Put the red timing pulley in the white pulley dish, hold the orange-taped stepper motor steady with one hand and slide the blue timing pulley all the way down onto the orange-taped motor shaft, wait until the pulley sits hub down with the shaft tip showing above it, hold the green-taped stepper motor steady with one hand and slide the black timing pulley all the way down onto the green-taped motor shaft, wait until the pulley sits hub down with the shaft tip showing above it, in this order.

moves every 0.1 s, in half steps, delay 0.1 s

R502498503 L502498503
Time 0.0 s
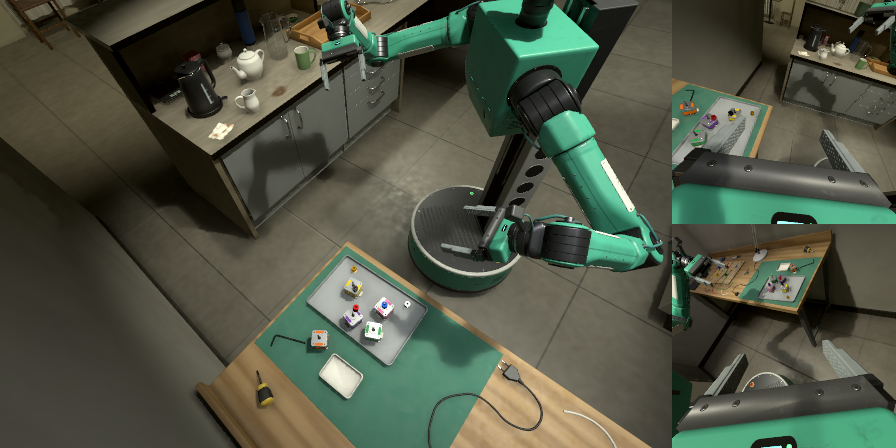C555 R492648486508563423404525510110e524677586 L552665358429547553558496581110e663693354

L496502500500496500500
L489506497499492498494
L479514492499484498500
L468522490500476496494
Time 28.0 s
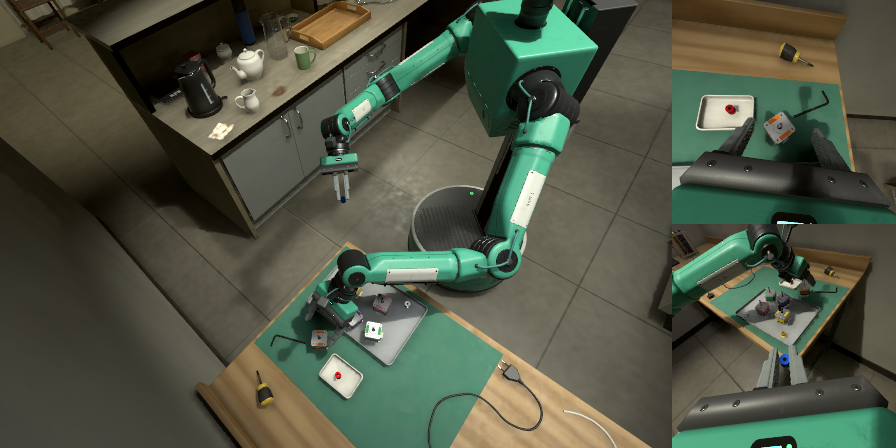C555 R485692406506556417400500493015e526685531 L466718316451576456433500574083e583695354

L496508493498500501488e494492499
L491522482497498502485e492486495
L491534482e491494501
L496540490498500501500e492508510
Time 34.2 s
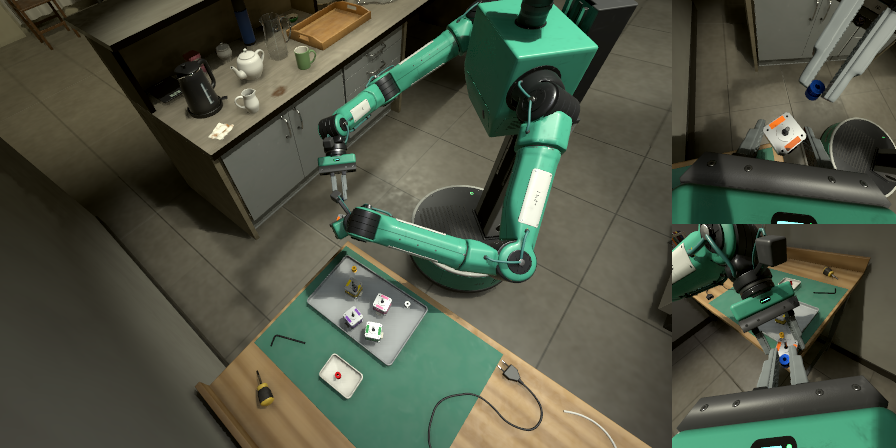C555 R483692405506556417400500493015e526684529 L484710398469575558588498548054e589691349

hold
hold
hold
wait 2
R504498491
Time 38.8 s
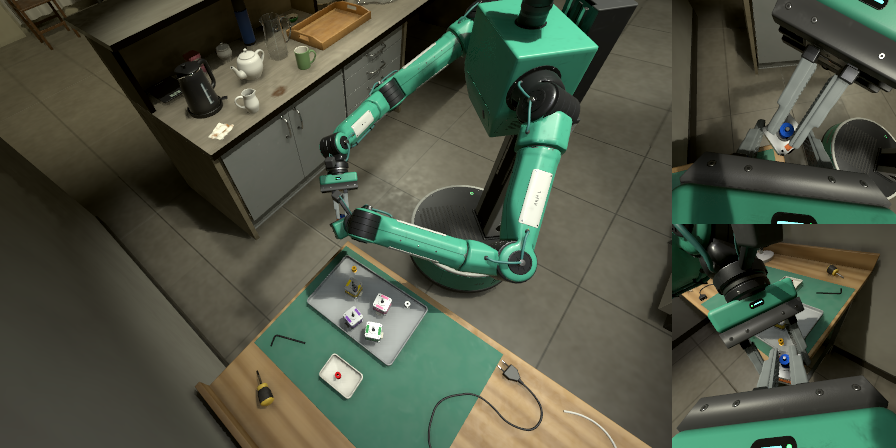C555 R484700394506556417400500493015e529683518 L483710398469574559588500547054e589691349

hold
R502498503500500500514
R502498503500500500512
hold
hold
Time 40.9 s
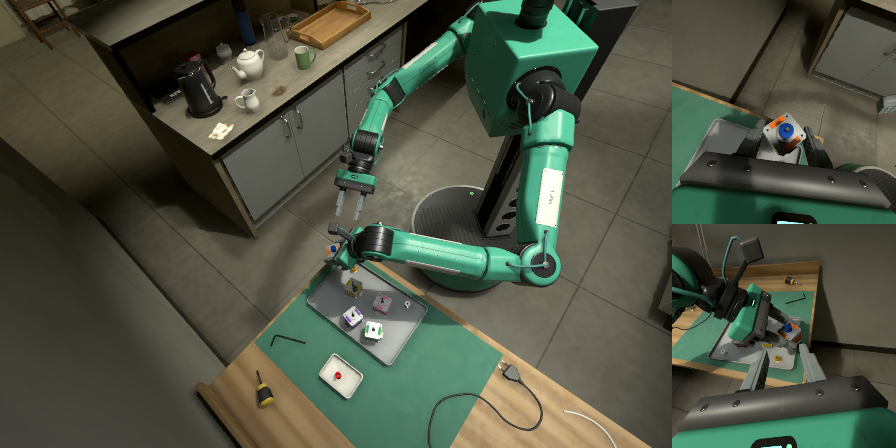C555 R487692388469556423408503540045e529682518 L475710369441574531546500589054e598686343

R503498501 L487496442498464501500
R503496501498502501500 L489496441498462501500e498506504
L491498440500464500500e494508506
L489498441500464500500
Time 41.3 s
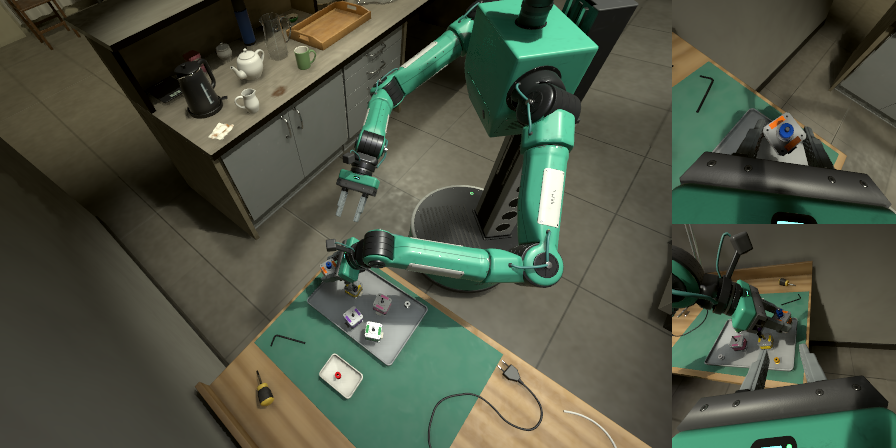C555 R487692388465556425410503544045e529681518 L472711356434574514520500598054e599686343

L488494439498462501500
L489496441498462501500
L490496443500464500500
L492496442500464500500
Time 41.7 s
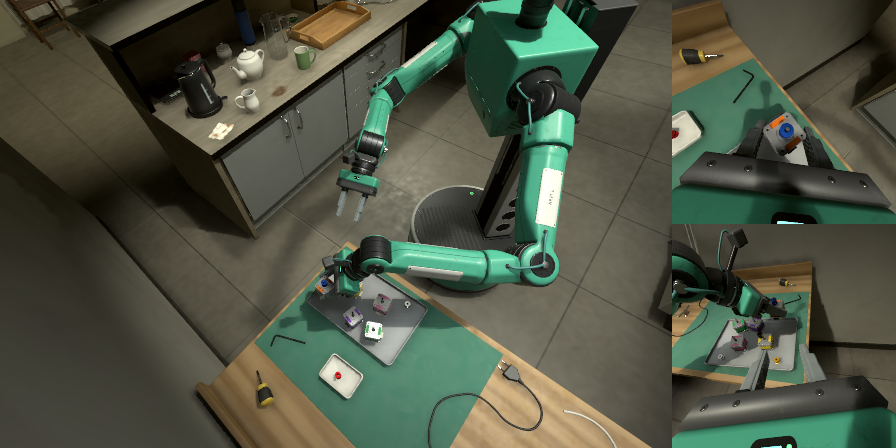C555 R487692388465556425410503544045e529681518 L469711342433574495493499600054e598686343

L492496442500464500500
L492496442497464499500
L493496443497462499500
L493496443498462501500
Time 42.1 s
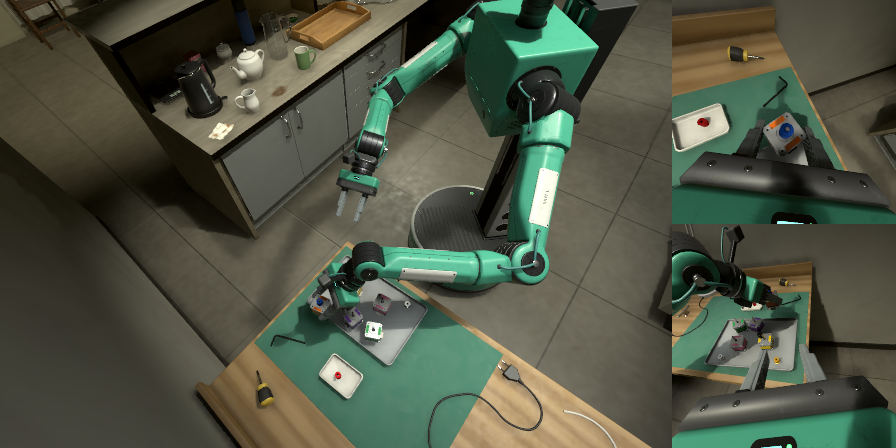C555 R487692388465556425410503544045e529681518 L466711328437574477466500594054e593687345

L494496445500464500500
L494500449500464500500
L494510457498470501500
L497528469498480501500
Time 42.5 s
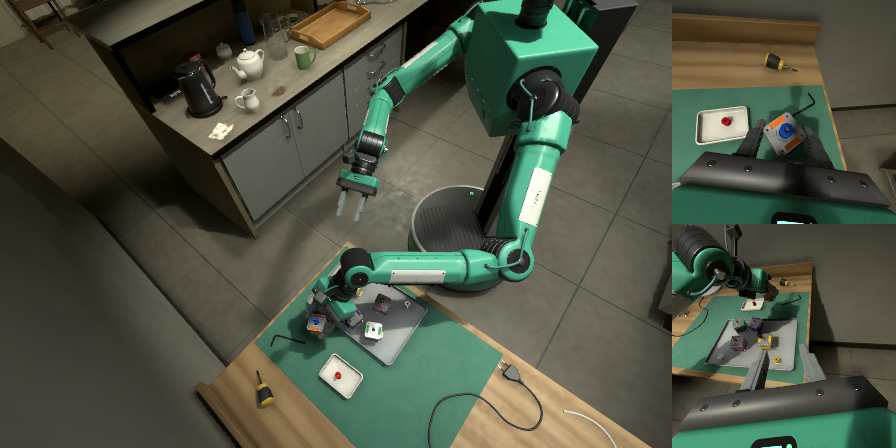C555 R487692388465556425410503544045e529681518 L464712316445574461442499581054e586688348

L500544481499490498500
L501556494499496498500
L501552502
L503540505
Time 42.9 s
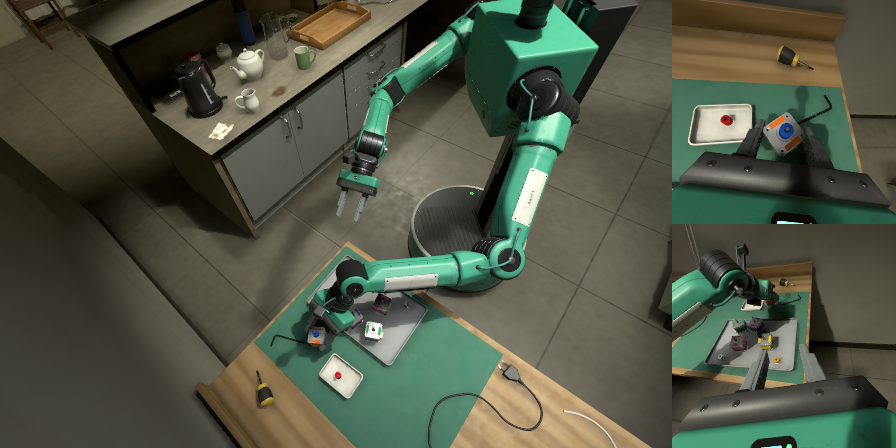C555 R487692388465556425410503544045e529681518 L463723312449574457436500577054e583690351

L503528505
L502522503
L502514503
hold
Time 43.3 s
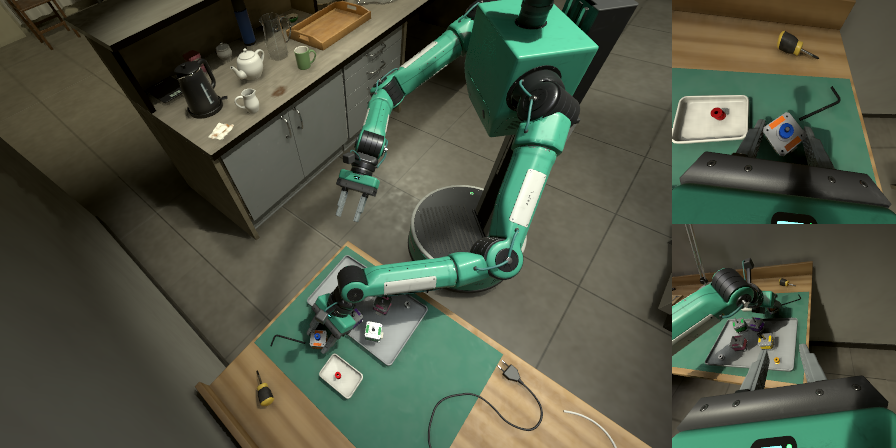C555 R487692388465555425410503544045e529681518 L463730312449574457436500577054e583693353

hold
L503498501500500500514
hold
hold
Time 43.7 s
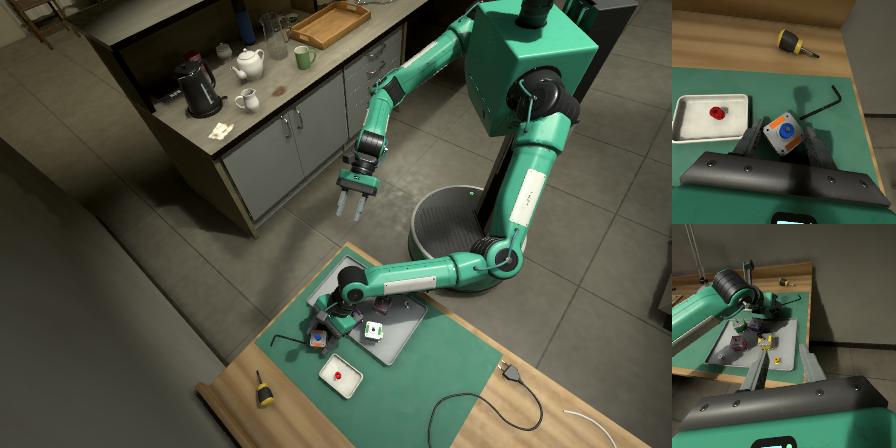C555 R487692388465555425410503544045e529681518 L463730312448574457436500577068e583693353

hold
L502494503
L502484503
L503472501
L503458501
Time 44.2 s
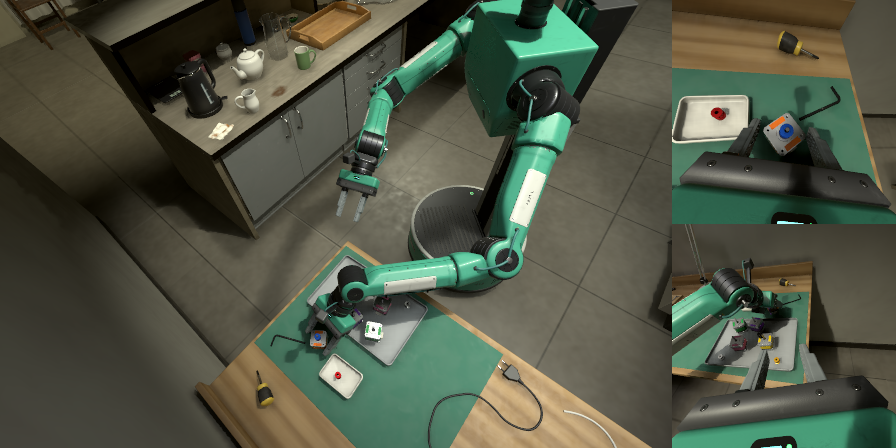C555 R487692388465556425410503544045e529681518 L463729312448574457436500577068e583693353

L502448503e492492498
L502444503
L503448505501500502503
L516464521499506503500
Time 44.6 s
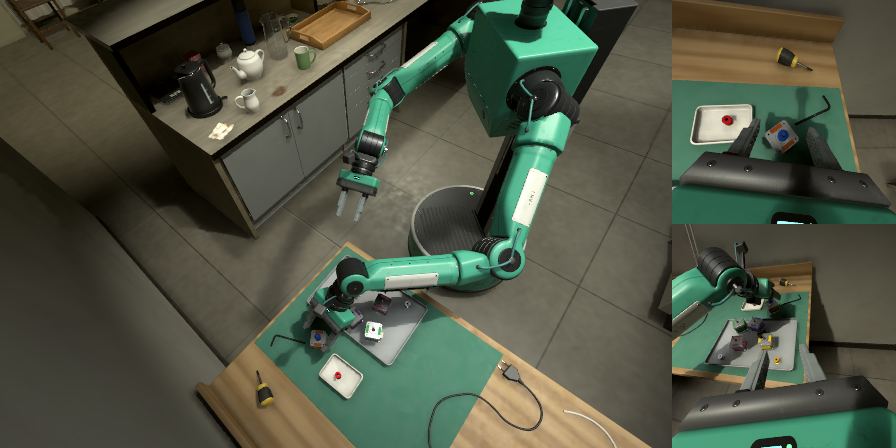C555 R487692388465555425410503544045e529681518 L463718312448574457436500577068e583691351

L530486540498514504500
L542496559497520507500
L550494572496524509506
L556494581495528510500
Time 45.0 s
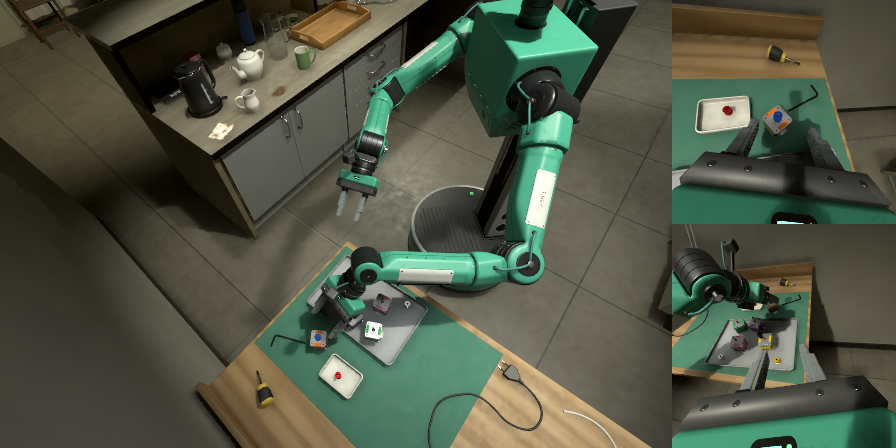C555 R487692388465555425410503544045e529681518 L469716320442572461443499582071e592690347

L558494584495528510503
L558494584496528509500
L557494583495528508503
L551496574495526508500
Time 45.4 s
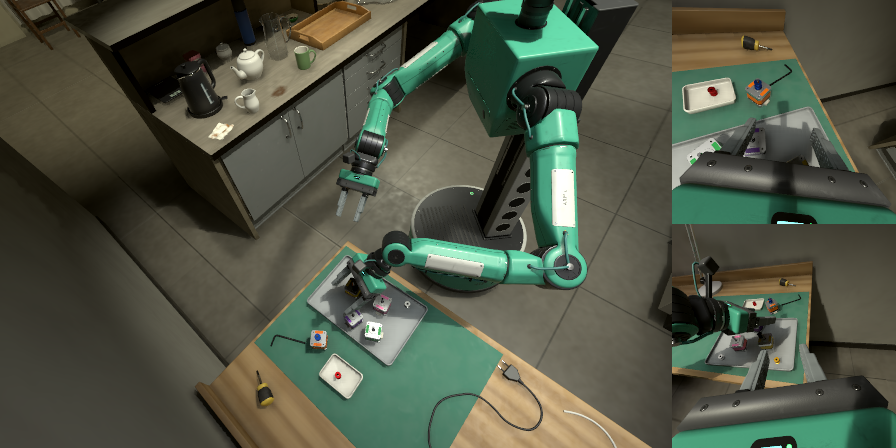C555 R487692388465555425410503544045e529681518 L483714340429565473464499593083e611686340

L542496563497522507500
L531496546499516506500
L522496531499510503500
R502498503 L511496517
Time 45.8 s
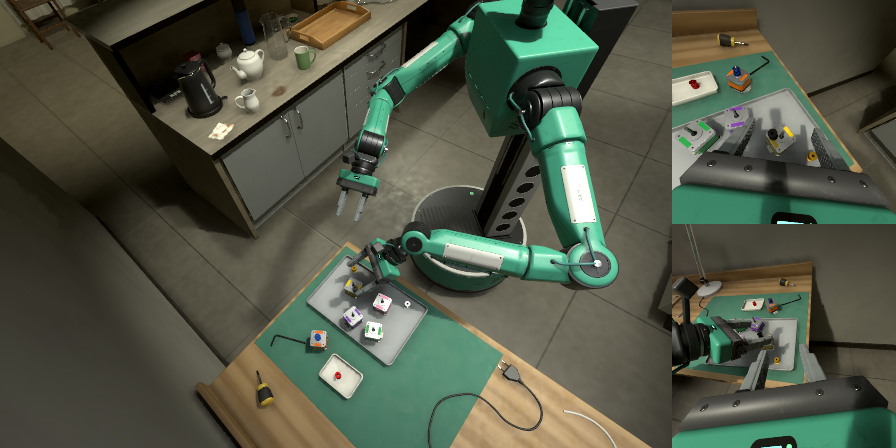C555 R487692388465555425410503544045e529681518 L491714352423562483478500598083e622679337

L504498507500502500500
hold
hold
hold
L499508498500500500494
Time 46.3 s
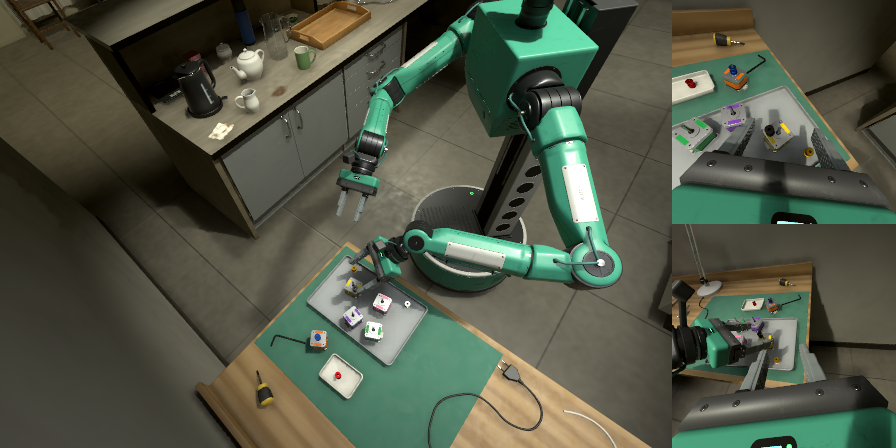C555 R487692388465555425410503544045e529681518 L492714353423562484479500598083e623678336

L494520494500500500485
L491530494
L490536495
L492538495
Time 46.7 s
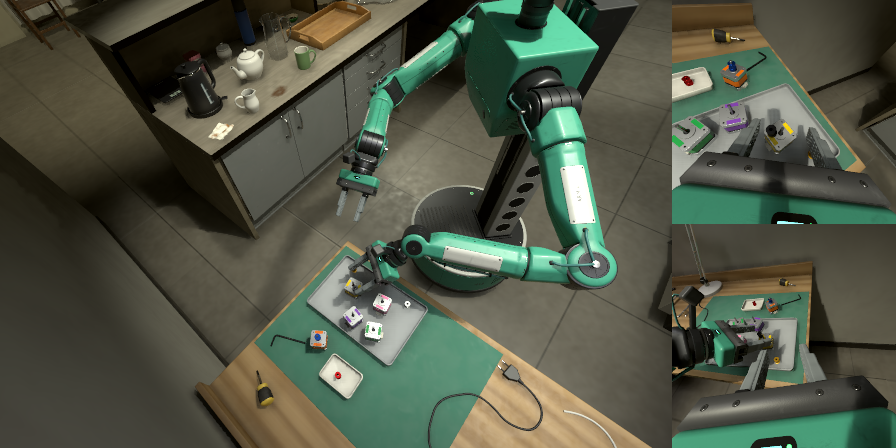C555 R487692388465556425410503544045e529681518 L490719352423562484479500598068e622681338

L499536498
L501528502
L502520503
L504510502
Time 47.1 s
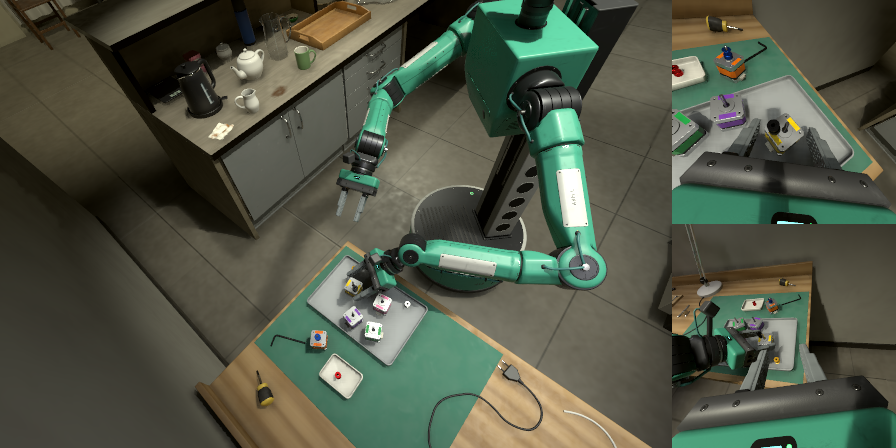C555 R487692388465556425410503544045e529681518 L489727351423562484479500598068e622687340

hold
L501496502
L501496502498500501460
L501498502500500500460
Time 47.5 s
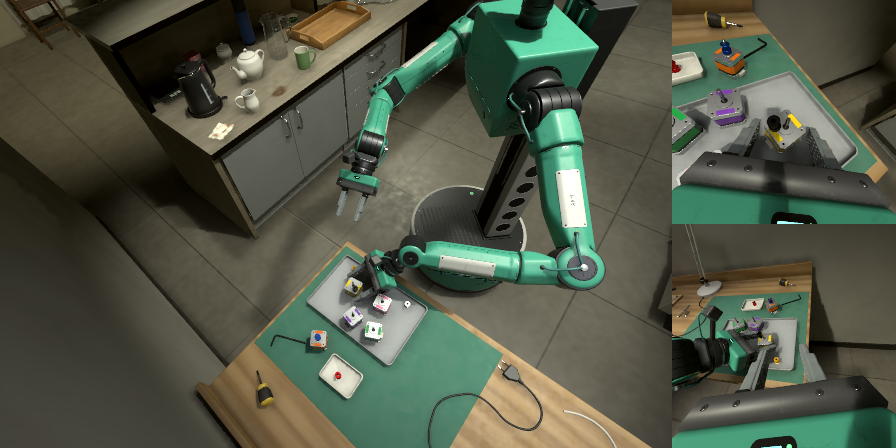C555 R487692388465555425410503544045e529681518 L489728351423562484479500598068e622688341

L501496502500500500460
L501496502500500500490
L501496502500500500490
L502496503500500500490
hold
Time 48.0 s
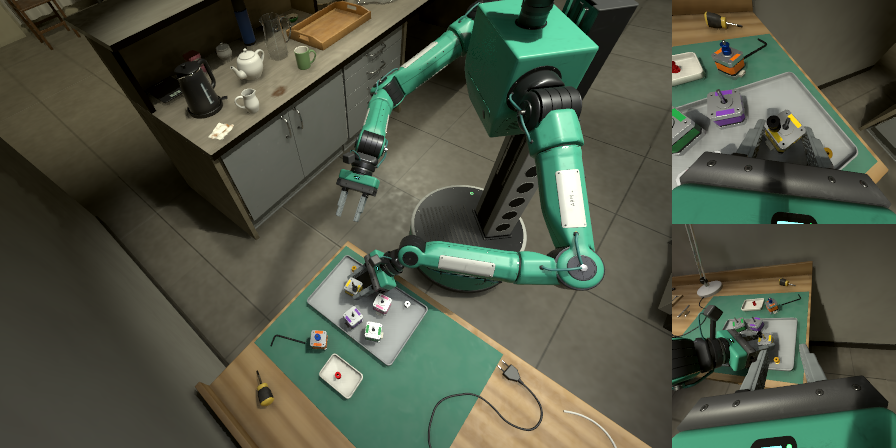C555 R487692388465556425410503544045e529681518 L489728351423562484479500598054e622688341

hold
L503496501
hold
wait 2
L501490502
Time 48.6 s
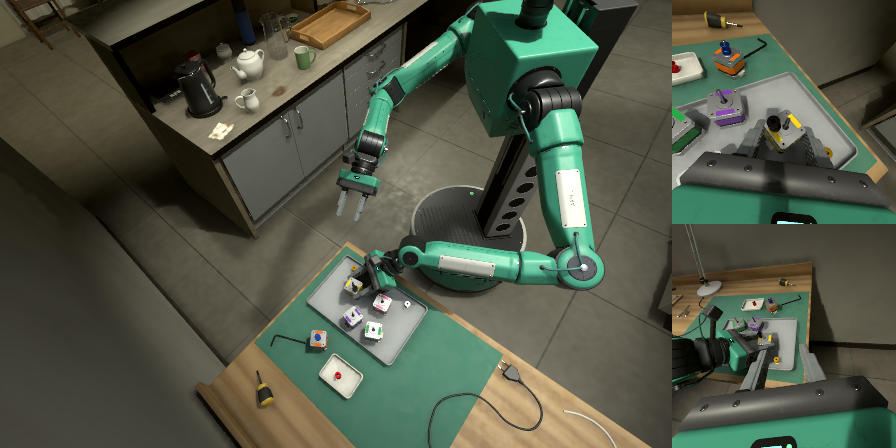C555 R487692388465555425410503544045e529681518 L489728351423562484479500598054e622688341

L501484502
L502474503
L503468505498502501500
L502470515498510501500
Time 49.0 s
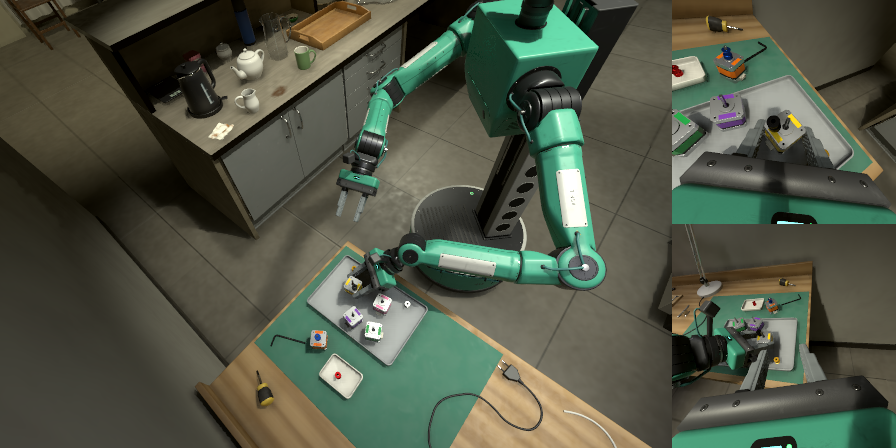C555 R487692388465556425410503544045e529681518 L489725351423562484479500598054e622687340

L501478528500518500500e496468486
L499482540500526500500e493462485
L498478549501532502500e493460485
L498476553501536502500e489460486
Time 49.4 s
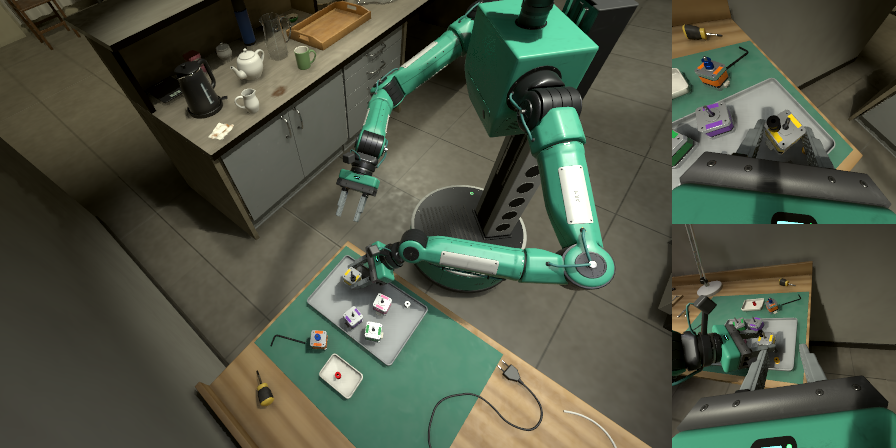C555 R487692388465555425410503544045e529681518 L488721358422562496495500600054e621680337

L500476557500538500500e490464488
L500474557500538500500e485468491
L501474558500538500500
L501476558501538502500
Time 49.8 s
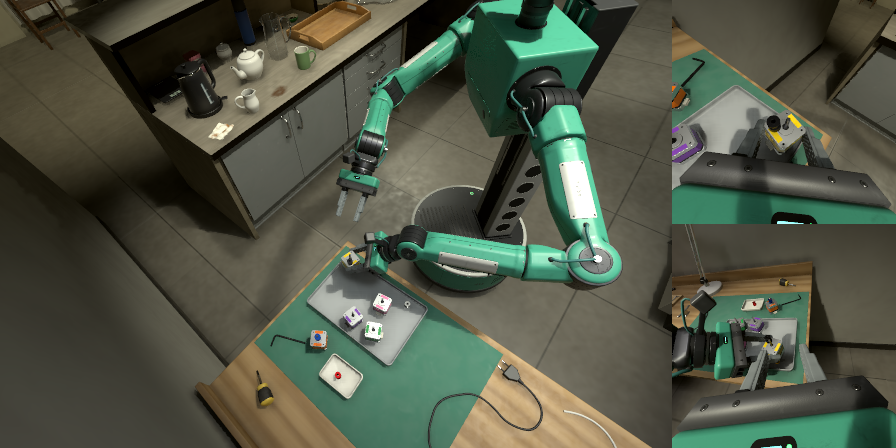C555 R487692388465555425410503544045e529681518 L488717368423562515519500598054e619672334

L501476558501538502500
L501476558500538500500
L502476556500538500500
L503478550501534502500
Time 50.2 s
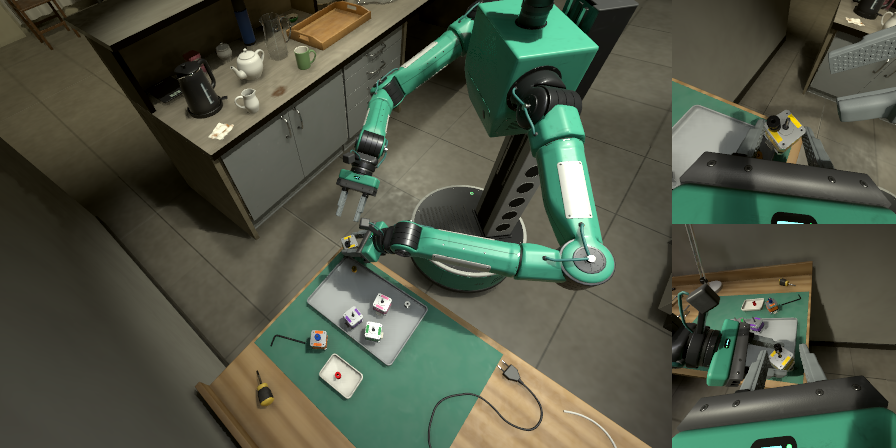C555 R487692388465556425410503544045e529681518 L488713381431562538548500588054e615671335

L505480542501526502500
L503484531500520500500
L504488521500514500500
L503492512
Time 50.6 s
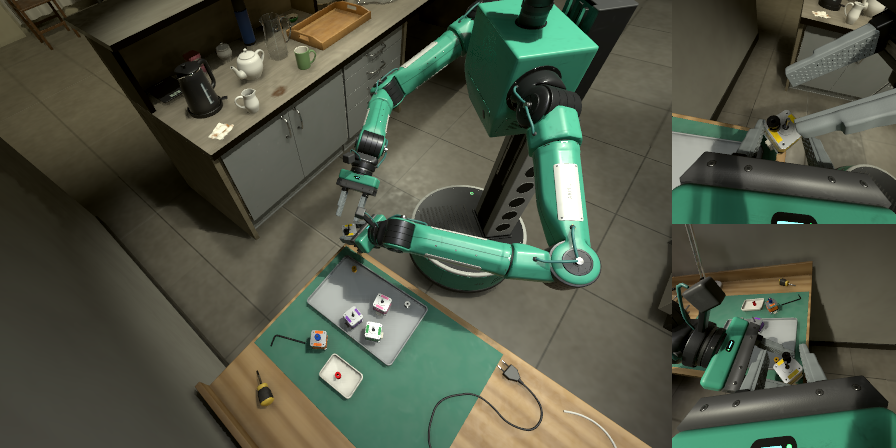C555 R487692388465555425410503544045e529681518 L488710389439562550564500577054e611675336

hold
hold
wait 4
R497504492500500500489
R495514484502500499482
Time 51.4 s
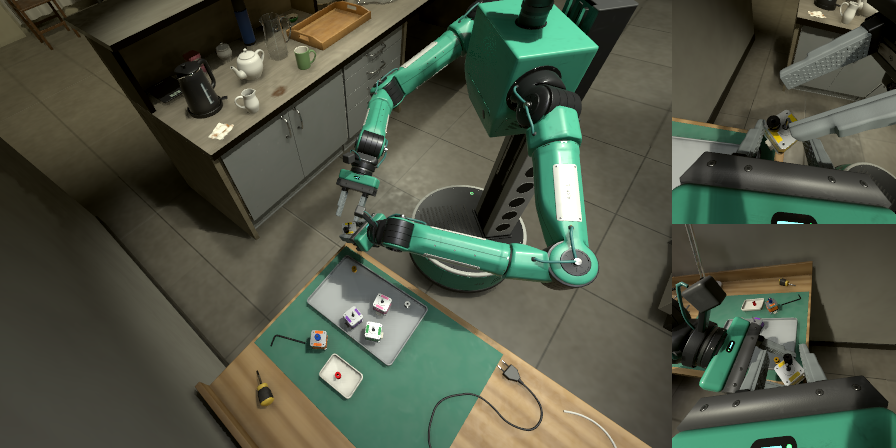C555 R487692388465556425410503544045e529681518 L488709390440562551565500576054e611676336

R495524484
R495530489
R498528497
R503522501
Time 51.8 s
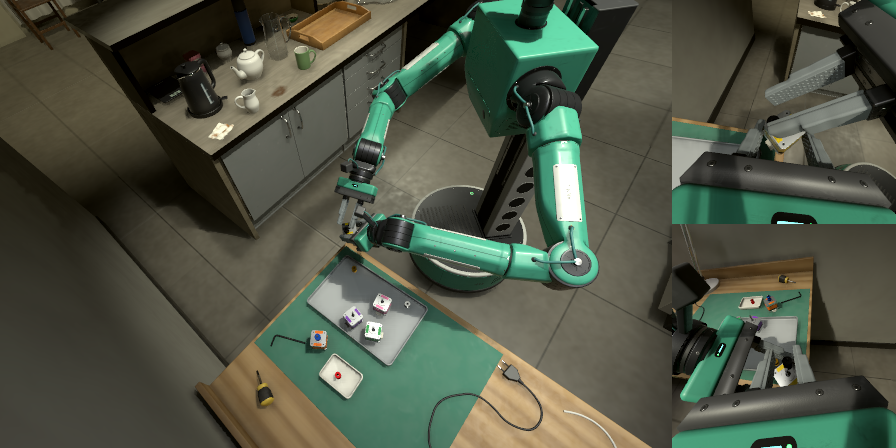C555 R485697385465556425410503544027e530681514 L488709389440562551565500576054e611676336

R504512502
hold
hold
R502496503501500502473
